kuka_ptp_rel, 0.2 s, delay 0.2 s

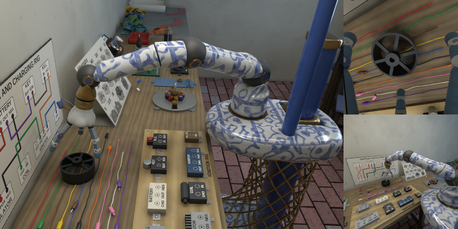R joints -35 63 -32 50 33 59 152, 697 253 106, 22 8 -97, -78 -58 -23, 142, tips 0 -82 147, 71 41 147, -71 41 147. Torso joints 583. Base. Camera 413 1087 743, -3 -86 -52, -100 0 5

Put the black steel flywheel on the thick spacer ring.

SET_base({forward 0.4, left 3.4, turn_left 0.00})
